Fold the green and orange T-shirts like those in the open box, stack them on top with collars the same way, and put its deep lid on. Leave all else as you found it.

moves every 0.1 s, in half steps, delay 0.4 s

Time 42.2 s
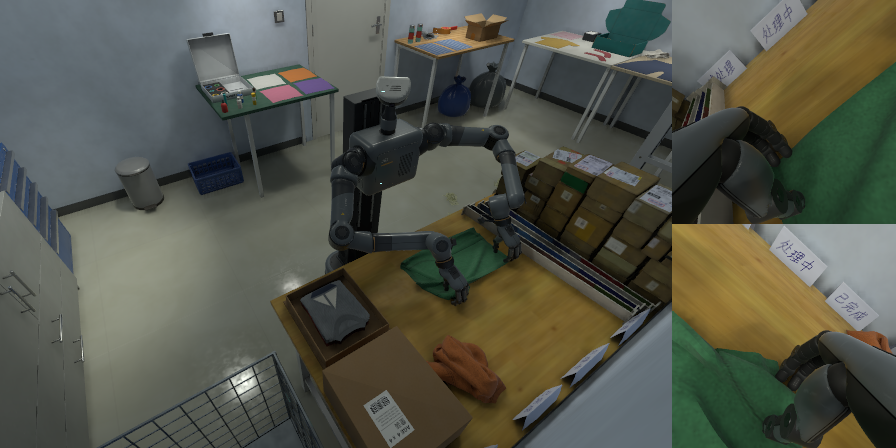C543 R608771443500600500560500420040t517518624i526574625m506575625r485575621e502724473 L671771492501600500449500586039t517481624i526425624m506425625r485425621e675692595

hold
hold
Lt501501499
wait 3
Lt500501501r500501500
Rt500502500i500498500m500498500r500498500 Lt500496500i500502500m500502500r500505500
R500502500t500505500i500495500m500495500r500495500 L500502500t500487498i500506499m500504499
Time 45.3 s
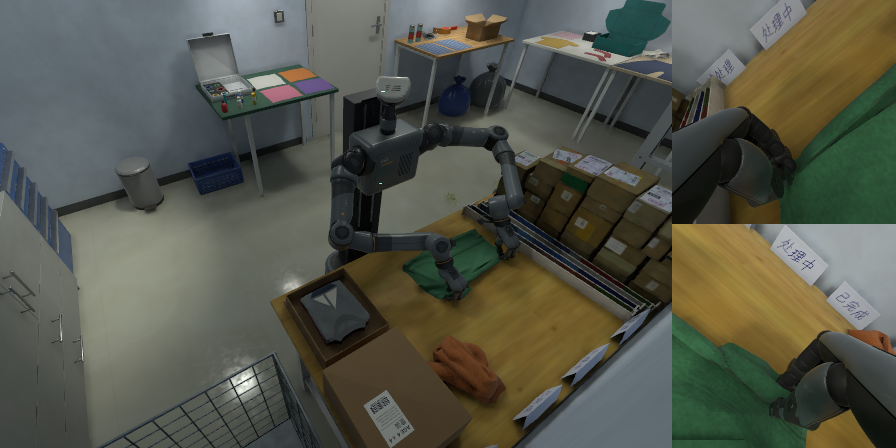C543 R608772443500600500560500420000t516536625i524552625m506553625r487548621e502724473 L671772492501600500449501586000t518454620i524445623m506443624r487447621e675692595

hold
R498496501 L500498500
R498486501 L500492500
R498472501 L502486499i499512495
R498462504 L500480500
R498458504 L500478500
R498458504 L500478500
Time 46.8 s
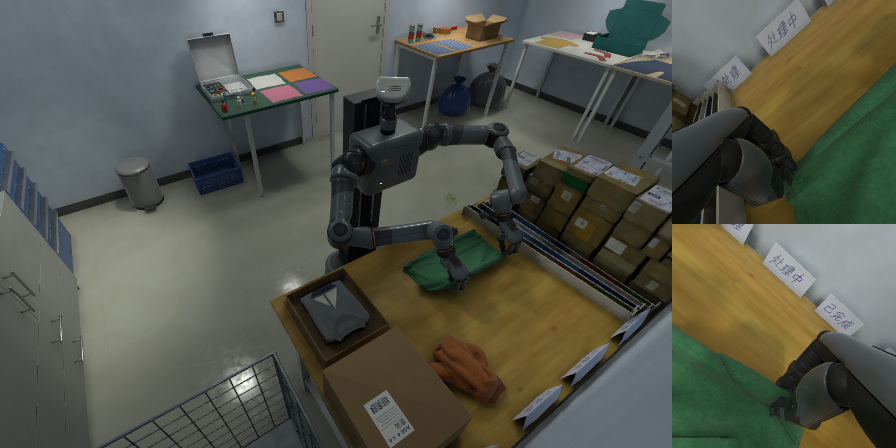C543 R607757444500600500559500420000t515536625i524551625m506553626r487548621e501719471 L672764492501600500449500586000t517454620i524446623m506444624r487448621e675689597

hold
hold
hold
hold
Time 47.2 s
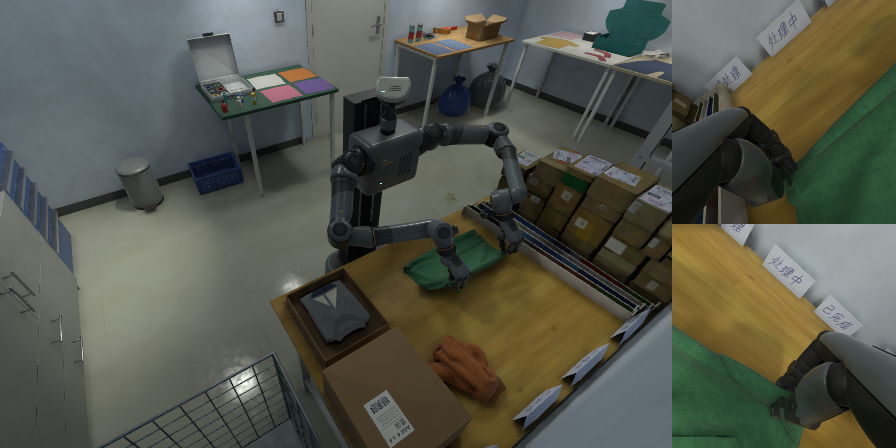C543 R607756444500600500559500420000t515536625i524551625m506553626r487548621e501719470 L672764492501600500449500586000t517454620i524446623m506444624r487448621e675689597

Re500500500 Le500518504
L497498499e499538513
Le497548514
Le495550510
Le493552511
Le490554511
Le486560508
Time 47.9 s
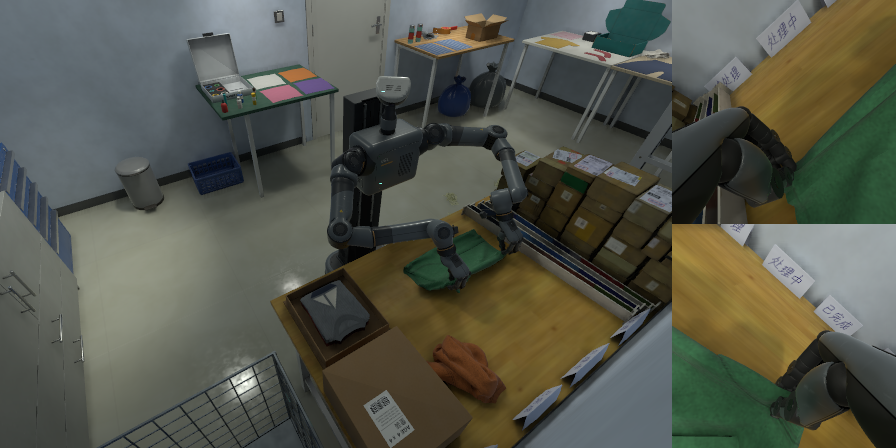C543 R607756444500600500559500420000t515536625i524551625m506553626r487548621e501718470 L671763492500600500449500586000t517454620i524446623m506444624r487448621e675693598

Le484562508
Le479566504
L499500498e475570502
Le469572500
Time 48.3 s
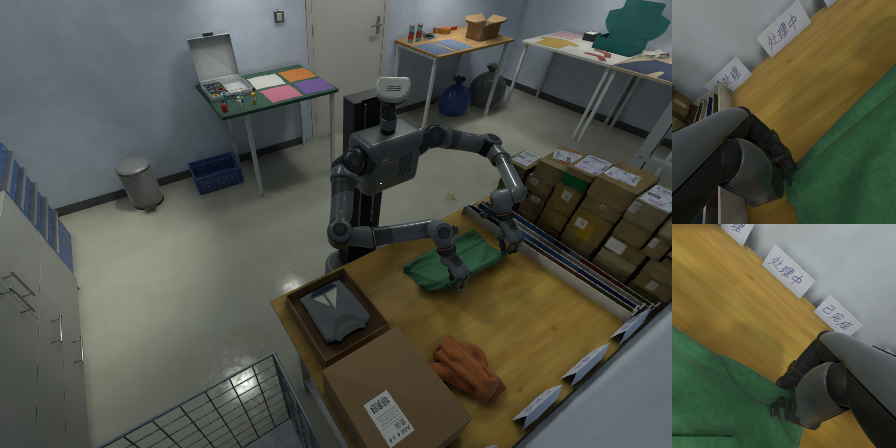C543 R607756444500600500559500420000t515536625i524551625m506553626r487548621e501719470 L671763492500600500448500586000t517454620i524446623m506444624r487448621e674704601

Le465570496
Le461570494
Le459564490
R497500507497500499500 L499498503498500497500
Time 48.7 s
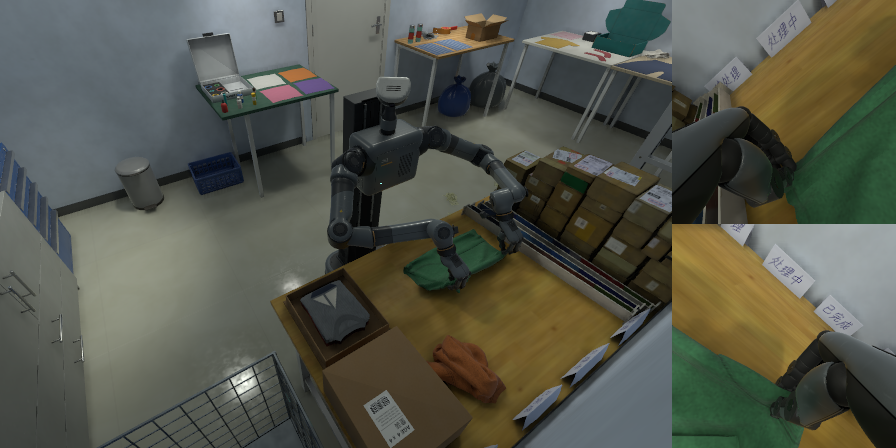C543 R607756444500600500559500420000t515536625i524551625m506553626r487548621e501719470 L671763492500600500448500586000t517454620i524446623m506444624r487448621e669718602

R492500514495500496500 L496496505494500494500
R485500521490502492500e473504505 L494496509489500493500e503494527
R480500529487504491500 L491496513486500492500e506488536
R481500533485504491500 L492496514486500492500e506486539
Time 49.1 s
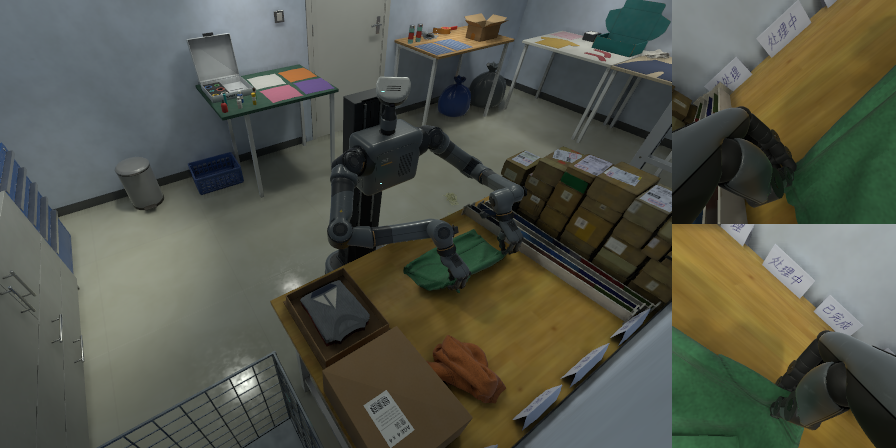C543 R607756444500600500559500420000t515536625i524551625m506553626r487548621e501719470 L671763492500600500448500586000t517454620i524446623m506444624r487448621e661733601

R483500529485502491500 L492498514486500492500e500488538
R484500527487502491500 L491500513486500492500e496494538
R484502527487504491500 L490500514486500492500
R484508524485504491500 L491502515485500491500
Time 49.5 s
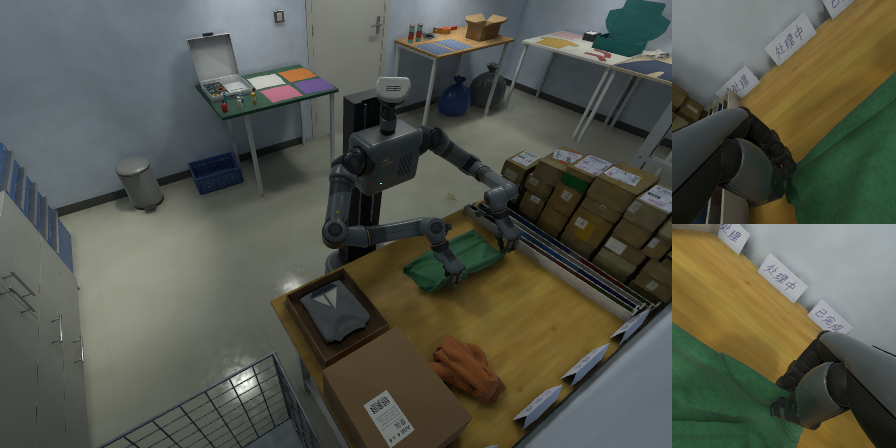C543 R604756449506599492558490419000t515536625i524551625m506553626r487548621e496720472 L670763494506599491449511585000t517454620i524446623m506444624r487448621e660733606

R486512523486502492500 L492504514485500491500
R487516525487502491500 L491508513486500492500
R486520523487504491500 L490510514486500492500
R486526523486504492500 L490512514486502492500e472518534
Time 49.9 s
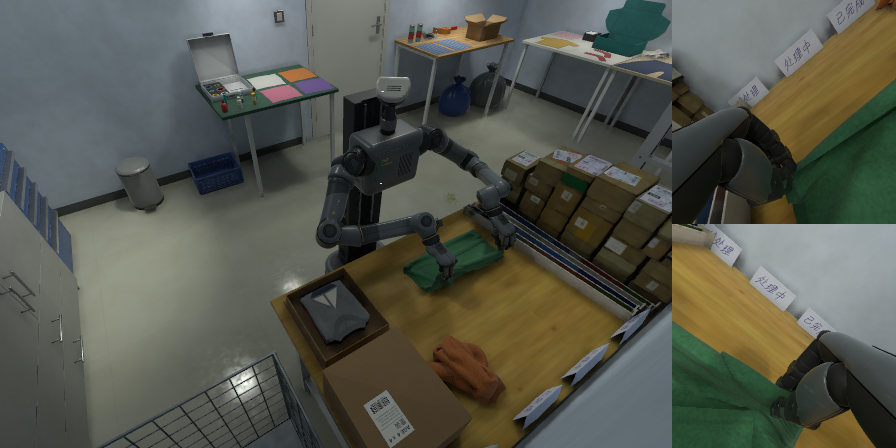C543 R601756455513597481554477419000t515536625i524551625m506553626r487548621e491723474 L669762496512597480450523583000t517454620i524446623m506444624r487448621e659732614

R488528522486504492500 L490512514486502492500e457532534
R490528518487502491500 L486512508487502494500e415572523
R491526515490502492500 L492512510489500493500e371600512
R493522511492502495500 L499514513491498494500e392572509
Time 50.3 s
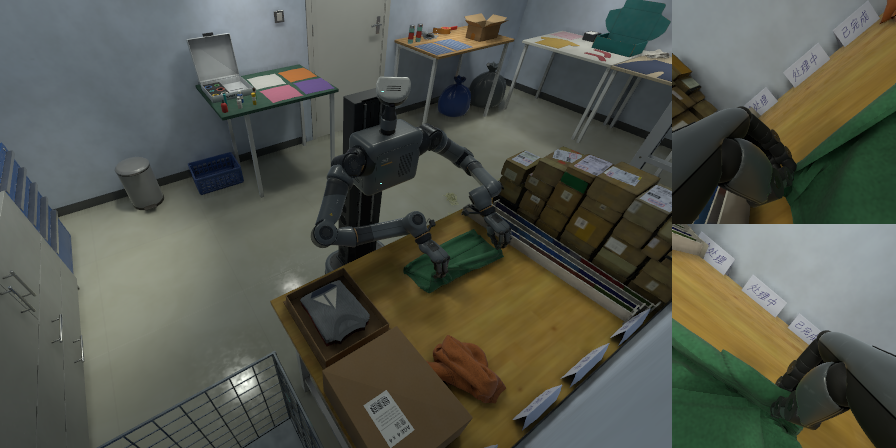C543 R598760459519594471551465421000t515537624i524551625m506553626r487548621e486727478 L667764499519593470452536580000t517454620i524446623m506444624r487448621e655733622

R495516508493502497500 L499510510495498496500e449526509
hold
R500504500 L501502502499500498500
L500500500
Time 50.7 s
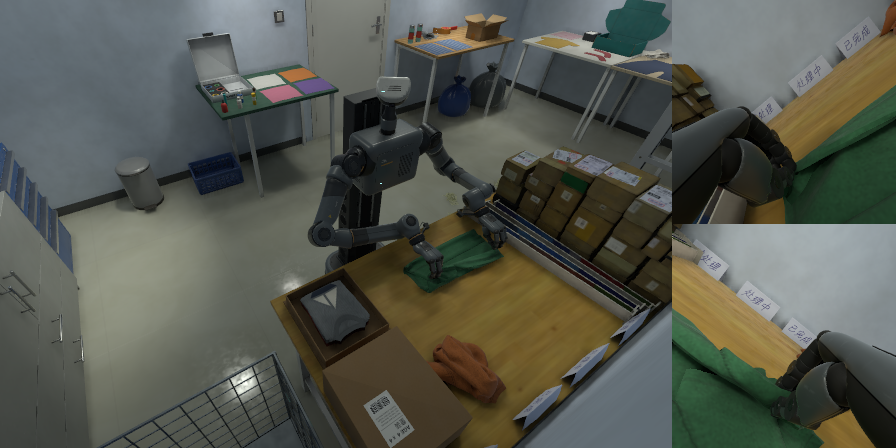C543 R596766463524589462547455424000t515537624i524551625m506553626r487548621e483732483 L665767501523589461454545577000t517454620i524446623m506444624r487448621e637747627

hold
hold
hold
hold
